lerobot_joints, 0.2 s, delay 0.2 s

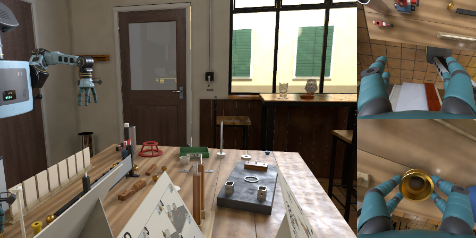R joints 59 92 -107 118 -116 48 -68, 272 -405 31, 0 0 -100, 24 -97 0, 54, tips 19 -35 131, 19 35 131, -19 35 131, -19 -34 131. L joints 55 126 -49 138 -68 83 -72, 259 401 329, 0 0 -100, 0 -100 0, 112, tips 19 66 131, 19 -66 131, -19 -66 131, -19 66 131. Torso joints 790. Base. Camera 905 -1094 514, -9 98 -18, 100 9 -1
{"right_j1.pos": 59.1, "right_j2.pos": 92.3, "right_j3.pos": -107.1, "right_j4.pos": 117.9, "right_j5.pos": -116.1, "right_j6.pos": 48.4, "right_j7.pos": -68.5, "right_grip.pos": 48, "right_thumb_x.pos": 19.3, "right_thumb_y.pos": -35.0, "right_thumb_z.pos": 130.8, "right_index_x.pos": 18.6, "right_index_y.pos": 35.4, "right_index_z.pos": 131.1, "right_middle_x.pos": -18.6, "right_middle_y.pos": 35.0, "right_middle_z.pos": 130.9, "right_ring_x.pos": -18.6, "right_ring_y.pos": -34.2, "right_ring_z.pos": 131.2, "left_j1.pos": 54.9, "left_j2.pos": 126.4, "left_j3.pos": -48.6, "left_j4.pos": 138.3, "left_j5.pos": -67.9, "left_j6.pos": 82.8, "left_j7.pos": -72.1, "left_grip.pos": 100, "left_thumb_x.pos": 18.6, "left_thumb_y.pos": 66.1, "left_thumb_z.pos": 131.0, "left_index_x.pos": 18.6, "left_index_y.pos": -66.2, "left_index_z.pos": 131.0, "left_middle_x.pos": -18.6, "left_middle_y.pos": -66.2, "left_middle_z.pos": 131.0, "left_ring_x.pos": -18.6, "left_ring_y.pos": 66.1, "left_ring_z.pos": 131.0, "t1.pos": 790.5, "forward.pos": 0.0, "left.pos": 0.0, "turn_left.pos": 0.0}

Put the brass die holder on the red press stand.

{"right_j1.pos": 64.3, "right_j2.pos": 101.2, "right_j3.pos": -101.9, "right_j4.pos": 127.3, "right_j5.pos": -110.5, "right_j6.pos": 58.2, "right_j7.pos": -75.0, "right_grip.pos": 35, "right_thumb_x.pos": 18.3, "right_thumb_y.pos": -11.1, "right_thumb_z.pos": 124.8, "right_index_x.pos": 18.6, "right_index_y.pos": -0.6, "right_index_z.pos": 120.1, "right_middle_x.pos": -18.6, "right_middle_y.pos": -1.0, "right_middle_z.pos": 118.9, "right_ring_x.pos": -18.6, "right_ring_y.pos": 1.8, "right_ring_z.pos": 119.2, "left_j1.pos": 54.9, "left_j2.pos": 126.5, "left_j3.pos": -48.7, "left_j4.pos": 138.3, "left_j5.pos": -68.0, "left_j6.pos": 82.7, "left_j7.pos": -72.2, "left_grip.pos": 100, "left_thumb_x.pos": 18.6, "left_thumb_y.pos": 66.1, "left_thumb_z.pos": 131.0, "left_index_x.pos": 18.6, "left_index_y.pos": -66.2, "left_index_z.pos": 131.0, "left_middle_x.pos": -18.6, "left_middle_y.pos": -66.2, "left_middle_z.pos": 131.0, "left_ring_x.pos": -18.6, "left_ring_y.pos": 66.1, "left_ring_z.pos": 131.0, "t1.pos": 790.7, "forward.pos": 0.0, "left.pos": 0.0, "turn_left.pos": 0.0}
